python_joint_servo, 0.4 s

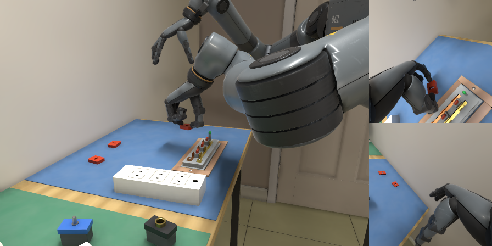R joints 24 60 -3 129 54 -97 41, 533 -289 228, 0 0 -100, 100 0 0, 96, tips 17 -13 122, 29 106 123, 6 107 125, -18 107 121. L joints 61 37 -72 120 37 -78 68, 479 -74 66, -5 3 -100, -88 46 6, 16, tips 17 -23 108, 26 -68 110, 6 -44 68, -13 -41 61. Torso joints 587. Base. Camera 425 622 296, 8 -95 -30, -100 -8 -1
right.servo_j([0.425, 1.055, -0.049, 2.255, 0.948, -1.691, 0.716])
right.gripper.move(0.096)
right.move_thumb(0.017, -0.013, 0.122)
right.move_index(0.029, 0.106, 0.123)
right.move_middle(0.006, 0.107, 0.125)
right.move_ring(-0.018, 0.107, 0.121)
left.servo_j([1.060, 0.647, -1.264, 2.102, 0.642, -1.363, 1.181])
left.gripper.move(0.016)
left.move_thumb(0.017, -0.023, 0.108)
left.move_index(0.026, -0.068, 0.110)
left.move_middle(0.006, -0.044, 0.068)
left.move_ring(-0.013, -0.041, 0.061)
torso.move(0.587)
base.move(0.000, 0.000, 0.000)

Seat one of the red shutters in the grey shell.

left.servo_j([1.034, 0.545, -1.290, 2.165, 0.571, -1.655, 1.504])
left.gripper.move(0.001)
left.move_thumb(0.017, -0.025, 0.107)
left.move_index(0.026, -0.062, 0.108)
